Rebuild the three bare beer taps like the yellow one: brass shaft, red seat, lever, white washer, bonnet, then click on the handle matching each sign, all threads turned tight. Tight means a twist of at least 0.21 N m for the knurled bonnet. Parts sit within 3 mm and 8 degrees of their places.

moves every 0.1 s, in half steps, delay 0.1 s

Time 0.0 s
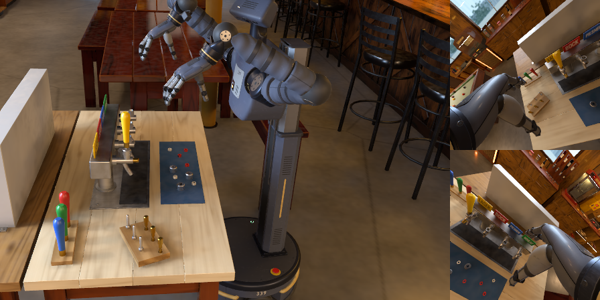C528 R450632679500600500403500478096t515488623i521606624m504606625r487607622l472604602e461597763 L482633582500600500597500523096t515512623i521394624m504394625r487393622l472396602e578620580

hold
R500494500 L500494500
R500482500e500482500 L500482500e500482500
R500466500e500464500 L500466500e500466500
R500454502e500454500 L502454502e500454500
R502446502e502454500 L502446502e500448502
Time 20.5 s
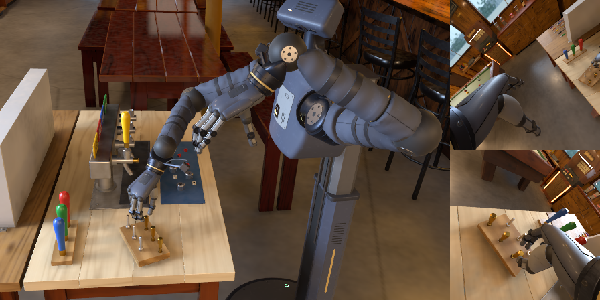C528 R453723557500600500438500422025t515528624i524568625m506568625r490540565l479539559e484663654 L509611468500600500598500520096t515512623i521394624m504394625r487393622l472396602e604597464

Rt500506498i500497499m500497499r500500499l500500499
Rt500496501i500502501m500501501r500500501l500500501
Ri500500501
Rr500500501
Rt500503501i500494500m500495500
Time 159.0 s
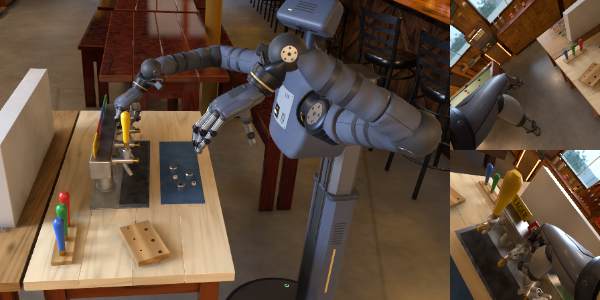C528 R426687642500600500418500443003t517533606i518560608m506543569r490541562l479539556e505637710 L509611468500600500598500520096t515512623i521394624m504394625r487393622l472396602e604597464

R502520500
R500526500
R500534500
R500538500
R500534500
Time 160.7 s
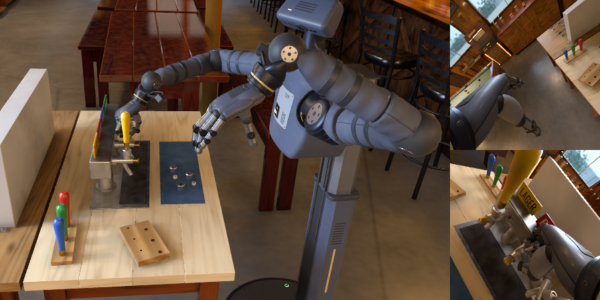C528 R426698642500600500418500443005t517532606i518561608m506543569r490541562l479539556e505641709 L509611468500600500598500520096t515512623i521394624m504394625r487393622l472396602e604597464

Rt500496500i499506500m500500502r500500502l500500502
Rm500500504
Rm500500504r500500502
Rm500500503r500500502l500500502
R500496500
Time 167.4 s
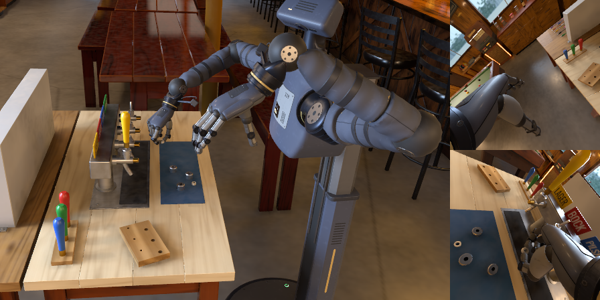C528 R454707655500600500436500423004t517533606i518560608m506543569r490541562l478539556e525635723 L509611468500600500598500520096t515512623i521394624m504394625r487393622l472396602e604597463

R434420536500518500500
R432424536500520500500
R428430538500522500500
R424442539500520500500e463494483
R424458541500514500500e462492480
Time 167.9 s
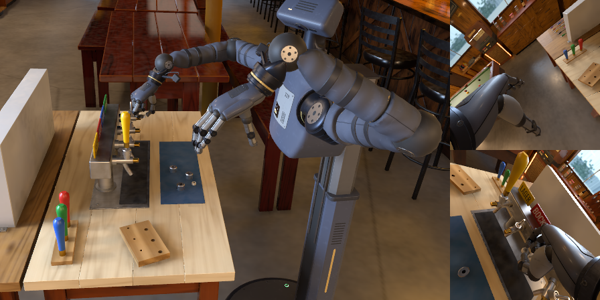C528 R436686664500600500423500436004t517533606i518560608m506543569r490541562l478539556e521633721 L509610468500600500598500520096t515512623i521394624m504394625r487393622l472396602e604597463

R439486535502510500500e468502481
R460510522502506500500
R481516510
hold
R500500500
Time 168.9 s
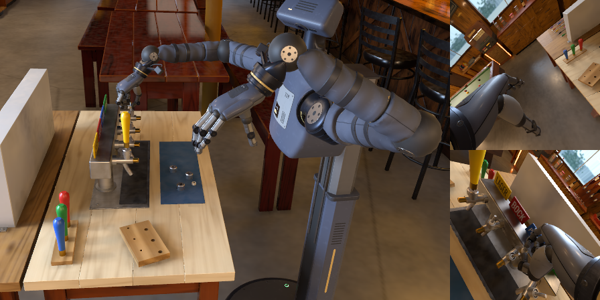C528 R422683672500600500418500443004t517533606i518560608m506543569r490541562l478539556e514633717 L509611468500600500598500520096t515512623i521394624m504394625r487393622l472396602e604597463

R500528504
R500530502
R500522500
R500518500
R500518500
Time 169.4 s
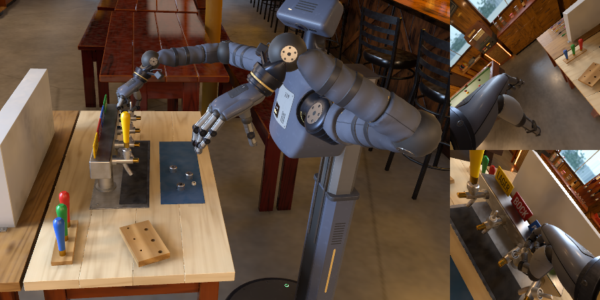C528 R422688672500600500418500443004t517533606i518560608m506543569r490541562l478539556e514635717 L509611468500600500598500520096t515512623i521394624m504394625r487393622l472396602e604597463

R500524500
R500534500
R500538500
R500534500
R500520500
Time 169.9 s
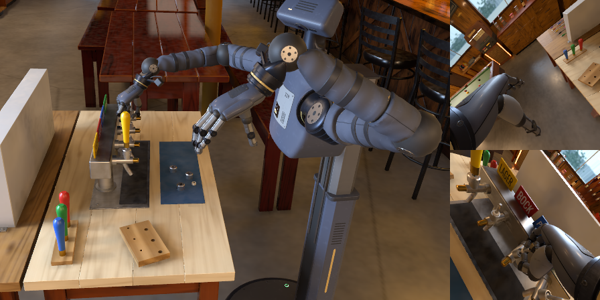C528 R422695672500600500418500443004t517533606i518560608m506543569r490541562l478539556e514637716 L509611468500600500598500520096t515512623i521394624m504394625r487393622l472396602e604597463

hold
R500500498
hold
hold
hold
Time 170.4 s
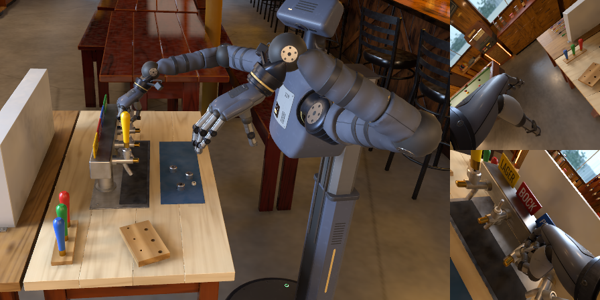C528 R422698672500600500418500443004t517533606i518560608m506543569r490541562l478539556e513638716 L509611468500600500598500520096t515512623i521394624m504394625r487393622l472396602e604597463

hold
Rt499500500i500499500
Rt500498500i500502500
Rt500497500i500503500
Rt500495501i499504500
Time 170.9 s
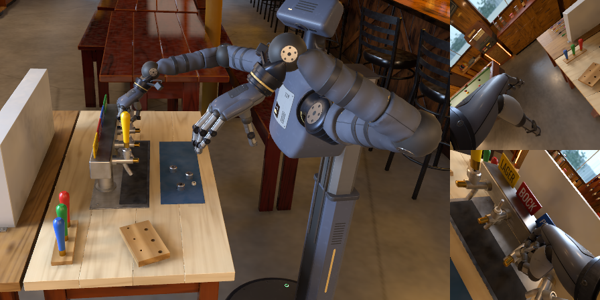C528 R422698672500600500418500443004t517532606i518560608m506543569r490541562l478539556e513638716 L509611468500600500598500520096t515512623i521394624m504394625r487393622l472396602e604597463

Rt500495500i499506500m500500501r500500501l500500501
Rm500500503r500500502l500500502
Rm500500504
Rr500500502
Rm500500502r500500502l501500502
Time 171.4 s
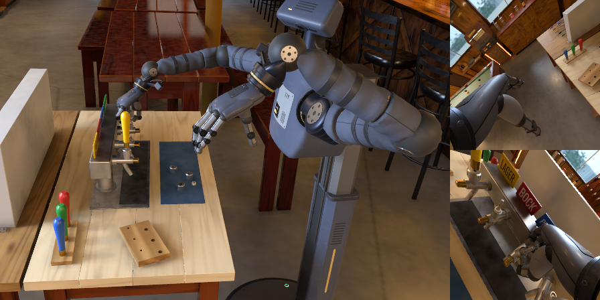C528 R422698672500600500418500443014t517526606i517567608m506543572r490541563l478539557e513638716 L509611468500600500598500520096t515512623i521394624m504394625r487393622l472396602e604597463

R500486500
R500462500
R511444495500496500500r500499501
R527440486500492500500
R553464473500488500500
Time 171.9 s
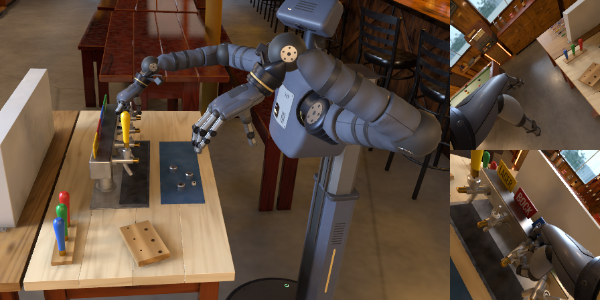C528 R422691671500600500418500443014t517526606i517567608m506543574r490541565l479539559e514636717 L509611468500600500598500520096t515512623i521394624m504394625r487393622l472396602e604597463

R574502461500482500500
R589532454500478498500
R591540450500478498500
R591542450500478500500
R591544450500476500500
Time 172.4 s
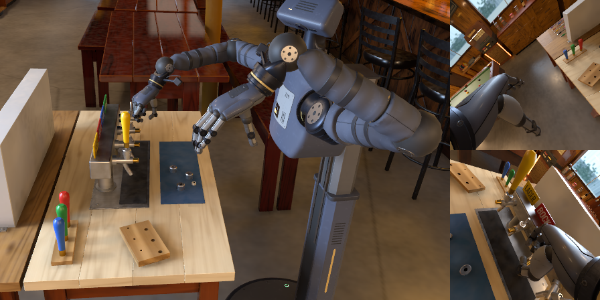C528 R442692661500600500428500430014t517526606i517567608m506543574r490540566l479539559e523633722 L509610468500600500598500520096t515512623i521394624m504394625r487393622l472396602e604597463

R589546452498474500500
R587548452498474498500
R584554456500476498500
R582560455500478500500
R578568459498480500500
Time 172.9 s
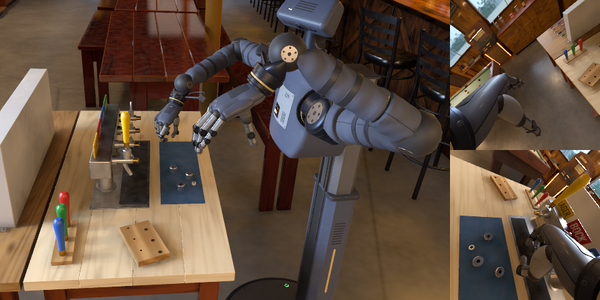C528 R465705648500600500446500416014t517526606i517567608m506543574r490540566l479539559e529633724 L509611468500600500598500520096t515512623i521394624m504394625r487393622l472396602e604597463

R572576460498478498500e486516495
R564578464500478500500e479526488
R555576467500476500500
R547570474500480500500
R532556485
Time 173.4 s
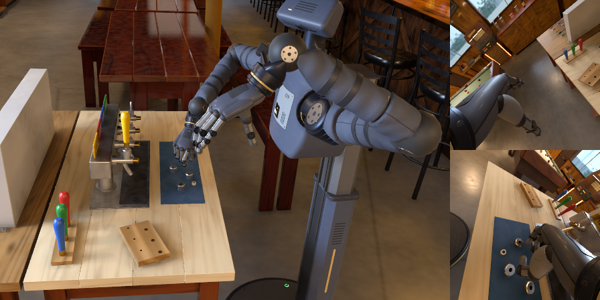C528 R483724638500600500464500407014t517526606i517567608m506543574r490540566l479539559e525640722 L509611468500600500598500520096t515512623i521394624m504394625r487393622l472396602e604598463

R517538492500498500500
hold
R502504500
hold
hold
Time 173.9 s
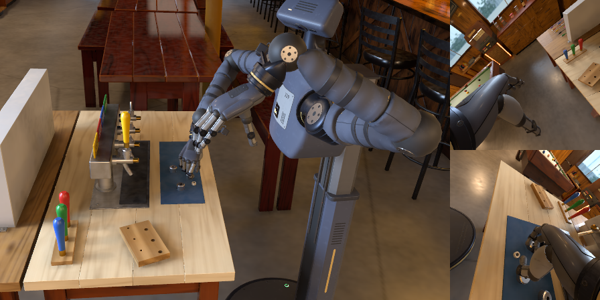C528 R488733636500600500468500405014t517526606i517567608m506543574r490540566l479539559e524644721 L509611468500600500598500520096t515512623i521394624m504394625r487393622l472396602e604597463

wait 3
R498514500
R498530500
R500538500
R500536500
R500534500
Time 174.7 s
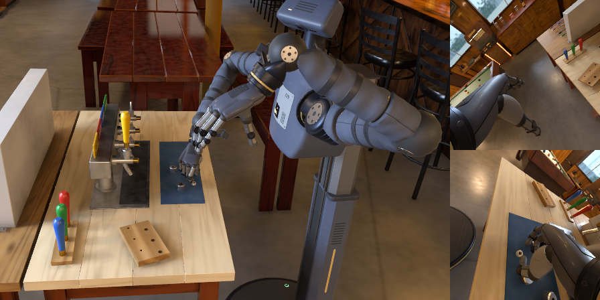C528 R488738636500600500468500405014t517526606i517567608m506543574r490540566l479539559e522647719 L509611468500600500598500520096t515512623i521394624m504394625r487393622l472396602e604598463

R498528500
R500518500
hold
hold
Rt500504500i500497501
Ri500496501
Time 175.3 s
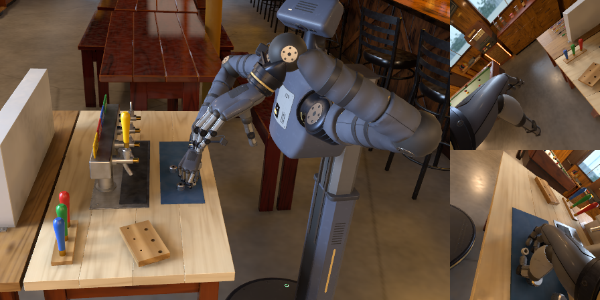C528 R487744636500600500468500405014t517526606i517567607m506543574r490540566l479539559e521650718 L509611468500600500598500520096t515512623i521394624m504394625r487393622l472396602e604597463

Rt501504500
Rt501503500i501495500
Ri500495500
Rt500502500i501495500
Rt500502500i501496500
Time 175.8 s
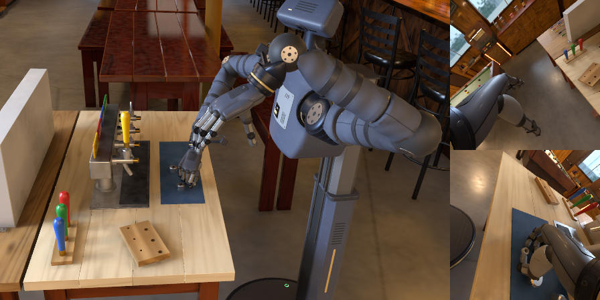C528 R487744636500600500468500405006t518531606i518562607m506543574r490540566l479539559e521650718 L509611468500600500598500520096t515512623i521394624m504394625r487393622l472396602e604598463

Rt500503500i501495500
Rt500499500i499500500
Rt500500499i500499499m500500499r500500499l500500499
Rm500500498r500500497l500500498
Rt500502500i500498500m500500497l500500497
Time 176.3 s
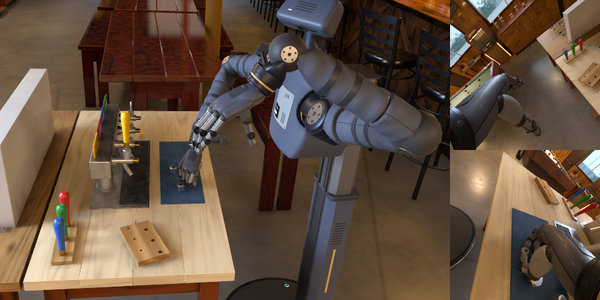C528 R487744636500600500468500405005t518532606i518560607m506543574r490540566l479539559e521650718 L509611468500600500598500520096t515512623i521394624m504394625r487393622l472396602e604598463

Rt500501500
Rm500501498r500501498
Rt500501499
R500498504i500498500m500500499l500501499
R500478504
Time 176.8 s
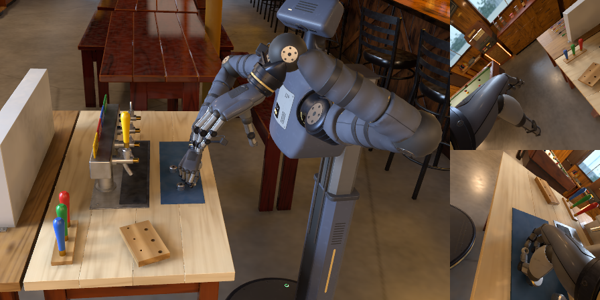C528 R488744636500600500468500405004t518533606i518560607m506544570r490541562l479539556e521650718 L509611468500600500598500520096t515512623i521394624m504394625r487393622l472396602e604597463

R497454508500502500500t500501500
R489436527500506500500
R481430549500512500500
R470428566500514500500
R459428573500514500500t500502499i500497499
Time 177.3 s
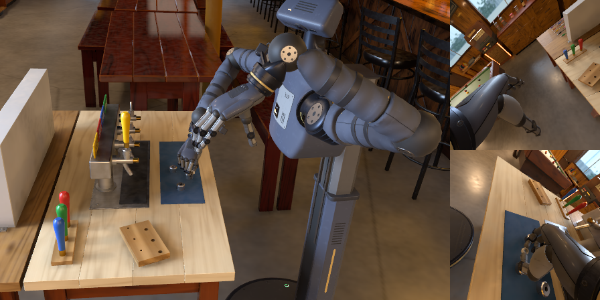C528 R485732642500600500464500407004t518533606i518560608m506543570r490541562l478540556e526641722 L509611468500600500598500520096t515512623i521394624m504394625r487393622l472396602e604597463

R443432573500514500500
R433438570500514498500
R427442568500518498500
R426444565500524500500
R424446565500524500500
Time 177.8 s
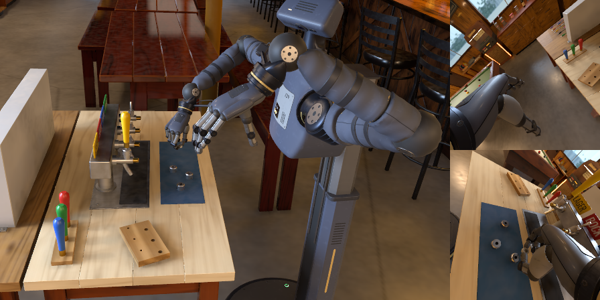C528 R470714660500600500451500413003t518533606i518559608m506543570r490541562l478540556e535630727 L509611468500600500598500520096t515512623i521394624m504394625r487393622l472396602e604597463

R422448565500522500500
R420448563500522500500
R418450563500520500500
R418450563500520500500
R418450563502518500500
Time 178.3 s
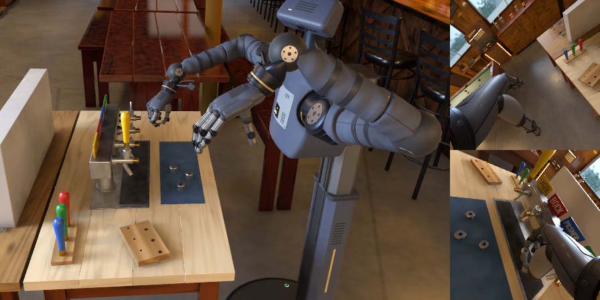C528 R449700678500600499434500425003t518533606i518559608m506543570r490541562l478540556e533630726 L509610468500600500598500520096t515512623i521394624m504394625r487393622l472396602e604598463

R420450561502518500500
R420448561500520500500e455502484
R420450561500520500500e452504477
R422454559502520502500e448506475
R441476547502514500500e460502478
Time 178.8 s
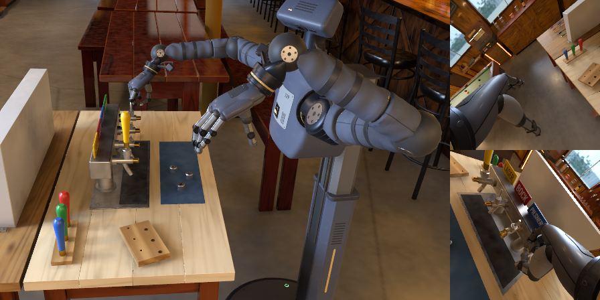C528 R428686694500600499422500437003t518533606i518559608m506543570r490541562l478540556e523632722 L509610468500600500598500520096t515512623i521394624m504394625r487393622l472396602e604598463

R459488530502508500500e468502481
R480496516
hold
hold
hold
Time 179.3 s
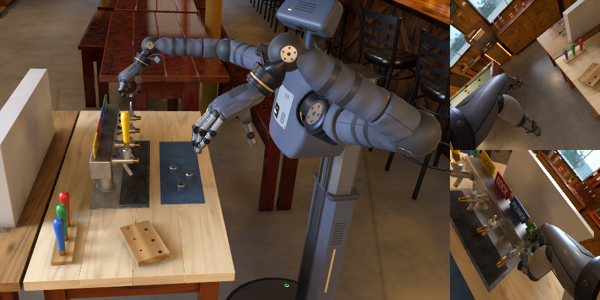C528 R418683702501600500418501443003t518533606i518559608m506543570r490541562l478540556e515632718 L509611468500600500598500520096t515512623i521394624m504394625r487393622l472396602e604598463

R500500500
hold
hold
R498514500
R498528502
R498530502
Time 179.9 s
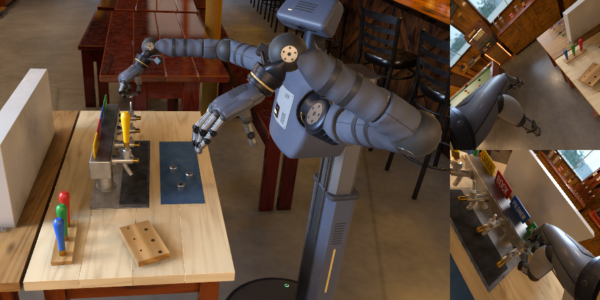C528 R418685702501600500418501443003t518533606i518559608m506543570r490541562l478540556e515633718 L509611468500600500598500520096t515512623i521394624m504394625r487393622l472396602e604598463

R498522502500500502500
R500518500
R500518500
R500526498
R500534498
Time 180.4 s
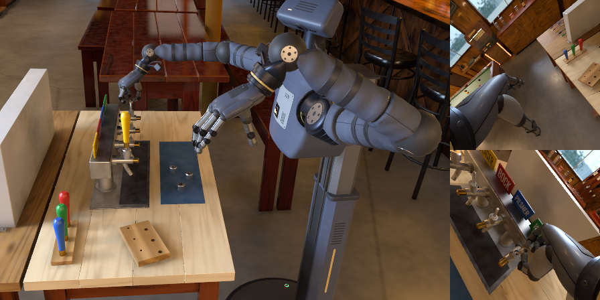C528 R418691702500600500418500443003t518533606i518559608m506543570r490541562l478540556e515635717 L509610468500600500598500520096t515512623i521394624m504394625r487393622l472396602e604598463

R498538498
R498536498
R500520500
hold
hold
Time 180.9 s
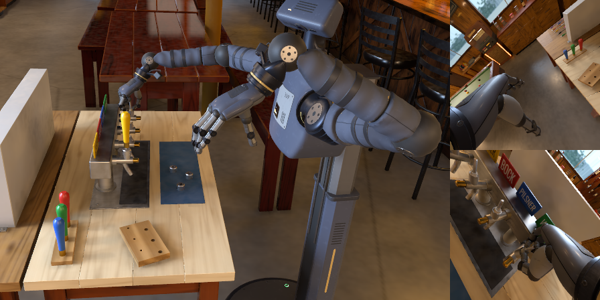C528 R418698701500600500418500443003t518533606i518559608m506543570r490541562l478540556e514637716 L509611468500600500598500520096t515512623i521394624m504394625r487393622l472396602e604598463

R500502500
hold
hold
R500502500
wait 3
R502502500
hold
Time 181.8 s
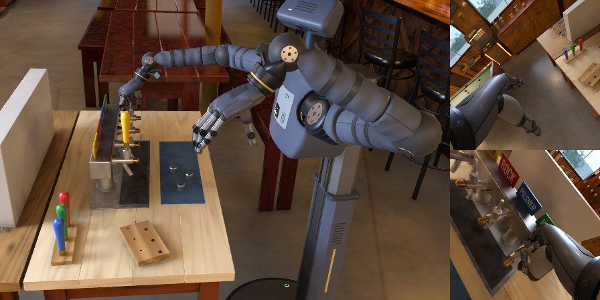C528 R418698701500600500418500443003t518533606i518559608m506543570r490541562l478540556e514637716 L509611468500600500598500520096t515512623i521394624m504394625r487393622l472396602e604598463

hold
hold
Rt500501500i500499499
Rt500499500i500499500
Rt500498500i500501500
Rt500497500i500503500
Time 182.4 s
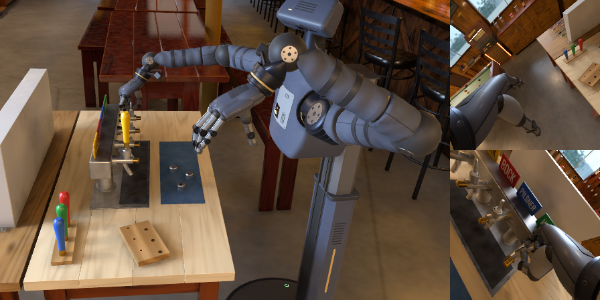C528 R418698701500600500418500443004t518533606i518560608m506543570r490541562l478540556e514637717 L509611468500600500598500520096t515512623i521394624m504394625r487393622l472396602e604598463

Rt500496501i499505500
Rt500494500i499508501m500500501r500500501l500500501
Rt499494500i499507500m500500503r500500502l500500502
Rt499494500i499503500m500500504r500499503
Rt500499500i500501500r500500502l500500502
